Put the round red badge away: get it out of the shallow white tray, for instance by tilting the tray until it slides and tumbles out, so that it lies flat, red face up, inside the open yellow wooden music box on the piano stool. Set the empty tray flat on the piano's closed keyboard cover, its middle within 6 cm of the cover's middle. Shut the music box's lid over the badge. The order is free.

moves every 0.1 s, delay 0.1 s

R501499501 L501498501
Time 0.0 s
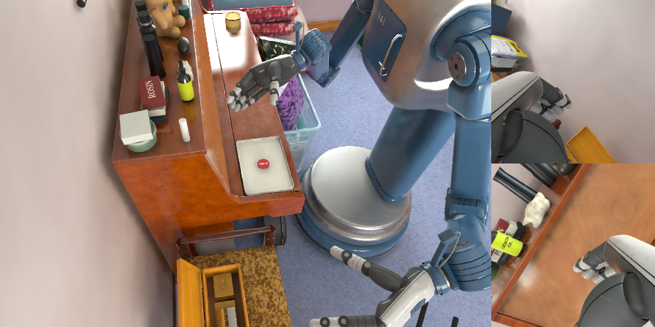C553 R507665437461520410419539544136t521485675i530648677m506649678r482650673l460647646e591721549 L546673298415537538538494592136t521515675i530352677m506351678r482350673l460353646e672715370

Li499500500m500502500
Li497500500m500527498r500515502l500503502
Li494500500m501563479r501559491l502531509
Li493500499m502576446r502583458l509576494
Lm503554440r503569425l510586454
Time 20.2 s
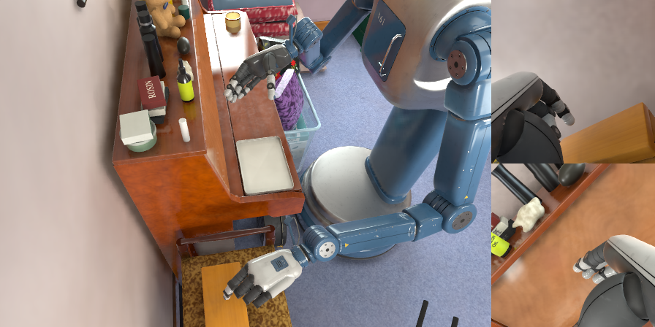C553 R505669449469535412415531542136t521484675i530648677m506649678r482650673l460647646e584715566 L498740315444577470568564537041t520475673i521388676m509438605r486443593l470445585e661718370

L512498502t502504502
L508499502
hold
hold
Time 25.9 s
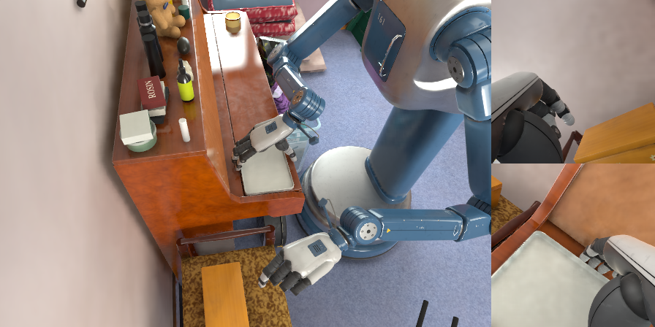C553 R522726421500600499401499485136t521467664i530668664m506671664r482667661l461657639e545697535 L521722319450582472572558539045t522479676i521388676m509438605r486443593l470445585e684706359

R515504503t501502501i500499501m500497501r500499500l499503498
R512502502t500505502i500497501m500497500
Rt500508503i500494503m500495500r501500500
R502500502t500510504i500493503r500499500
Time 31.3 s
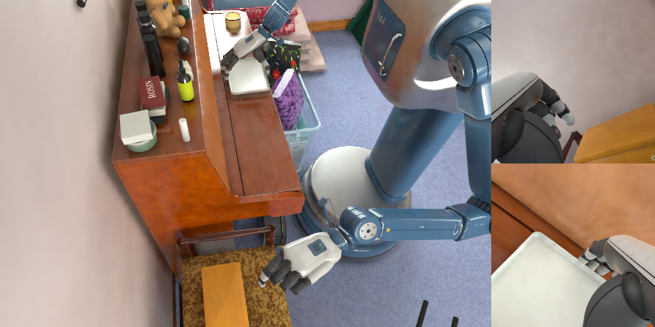C553 R504723543501600500401501485136t521476669i530663667m505664668r482666661l460657639e588635644 L521722319450582472572558539045t522479676i521388676m509438605r486443593l470445585e683706359

R501505500
Rt501509503i499491504r500501500
hold
hold
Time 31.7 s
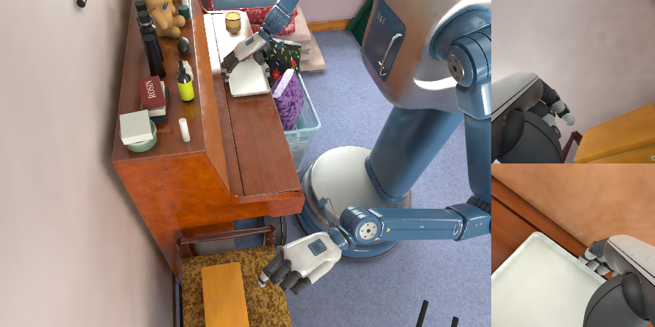C553 R504725543501600500401501485136t522476669i530663668m505664668r482667661l460657639e588636644 L521722319450582472572558539045t522479676i521388676m509438605r486443593l470445585e683706359

hold
hold
R501498499
hold
R501498499
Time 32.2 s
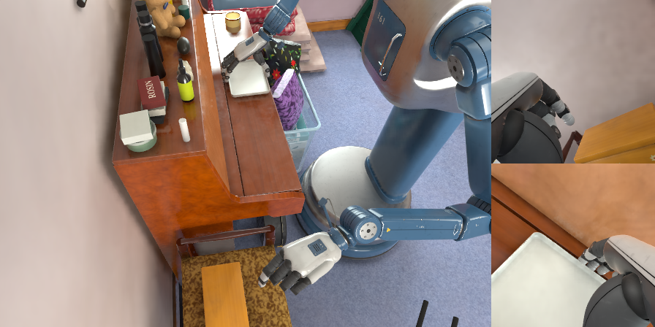C553 R504724543501600500401501485136t522476669i529663668m505664668r482667661l460657639e588636644 L521722319450582472572558539045t522479676i521388676m509438605r486443593l470445585e683706359

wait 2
R501499500t500508502i500493502r500499500
Rt500503501i500498501m501500500r500499500
Rt500499500i500501500m500501500r500501500
Rt498499499m500501499r500502499l500501499
Rt497499500i500501499m499501499r500502498l500502499
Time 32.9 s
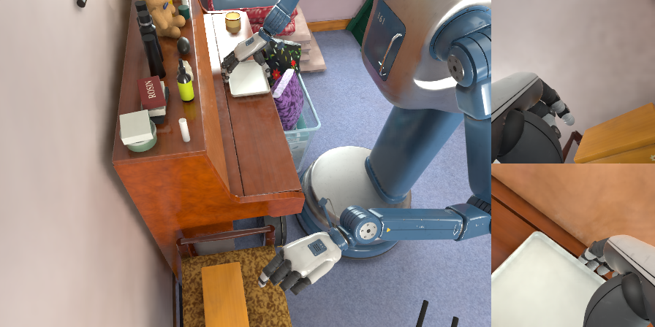C553 R505725543501600500401501485136t522475669i530664668m506665667r482667661l460656639e588636644 L521722319450582472572558539045t522479676i521388676m509438605r486443593l470445585e683706359

Rt501499499m500502498r500502498l500502498
Rt499497498i500503497m500504497r500504497l500503497
Rt499491496i500507494m500507494r500507494l500508494
Rt499491496r500506495l499510491
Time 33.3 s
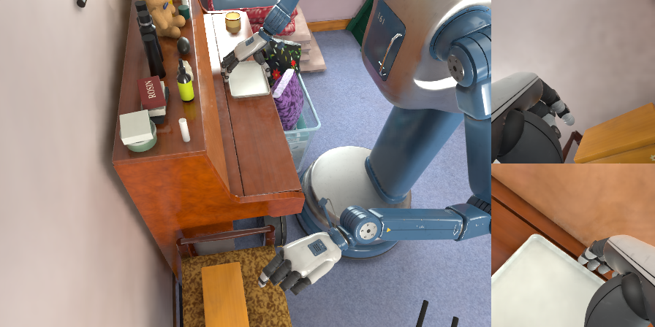C553 R505724543501600500401501485136t520472667i530666665m505668665r482671658l461656640e588636644 L521722319450582472572558539045t522479676i521388676m509438605r486443593l470445585e683706359

Rt501493496m500503498r500502498l499508493
Rt502494497r500499501l499506495
Rr500498502
Rl499505495
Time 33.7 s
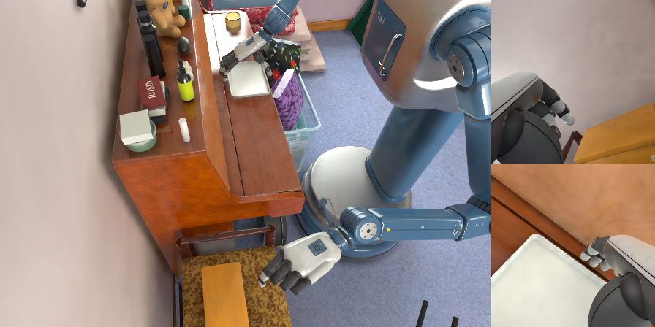C553 R505724543501600500401501485136t521462662i530672661m505672661r482674655l460665632e588636644 L521722319450582472572558539045t522479676i521388676m509438605r486443593l470445585e683706359

Rt500499499r500499501
R501498500
hold
R500496500
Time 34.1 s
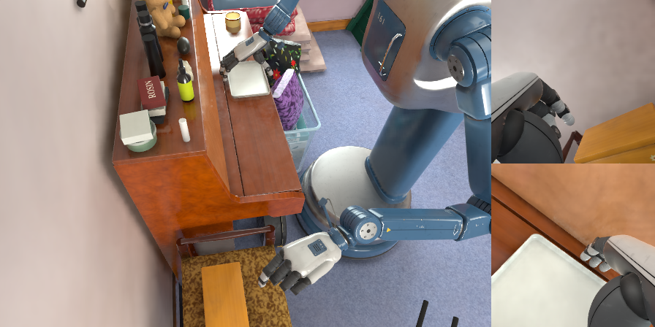C553 R505724543501600500401501485136t521461662i530672661m505672661r482673656l459669629e588636644 L521722319450582472572558539045t522479676i521388676m509438605r486443593l470445585e683706359

R501493499
R501488499
R502481500
R502473501
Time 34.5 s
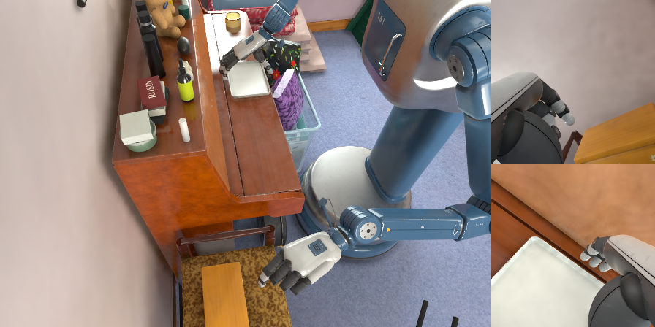C553 R505720543501600500401501485136t521461662i530672661m505672661r482673656l459669629e588634644 L521722319450582472572558539045t522479676i521388676m509438605r486443593l470445585e683706359

R501468504499501501500
R501467508498502501500
R502468511496503501500
R501470513496503502500
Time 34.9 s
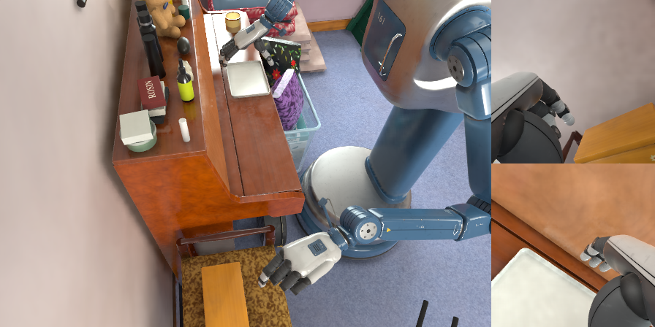C553 R505708545499600498401499487136t521461662i530672661m505672661r482673656l459669629e591623647 L521722319450582472572558539045t522479676i521388676m509438605r486443593l470445585e683706359

R501477511497502502500
R501485507498501501500
R501493502498501500500
hold
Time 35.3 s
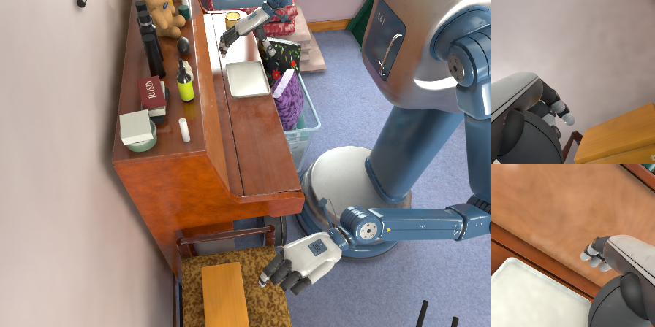C553 R505700549497600494401496490136t521461662i530672661m505672661r482673656l459669628e595614649 L521722319450582472572558539045t522479676i521388676m509438605r486443593l470445585e683706359

hold
L501499500
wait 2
R501499501
hold
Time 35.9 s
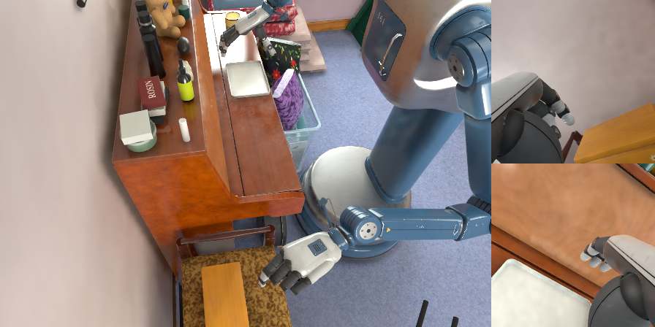C553 R505700549497600493401496490136t521461662i530672661m505672661r482673656l459669628e596613649 L521722319450582472572558539045t522479676i521388676m509438605r486443593l470445585e683706359

hold
hold
hold
hold
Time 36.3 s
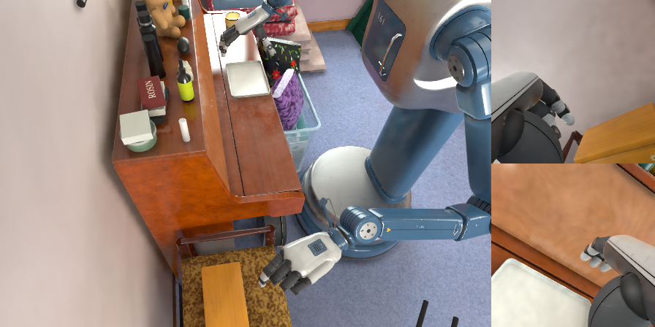C553 R505700549497600493401497490136t521461662i530672661m505672661r482673656l459669628e596613649 L521722319450582472572558539045t522479676i521388676m509438605r486443593l470445585e684706359

hold
hold
hold
hold
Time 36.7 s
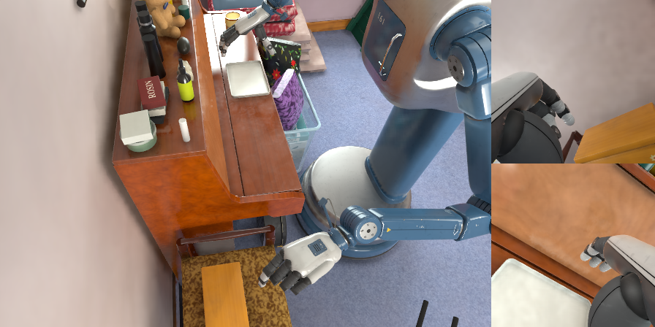C553 R505700549497600493401496490136t521461662i530672661m505672661r482673656l459669628e596613649 L521722319450582472572558539045t522479676i521388676m509438605r486443593l470445585e684706359

done
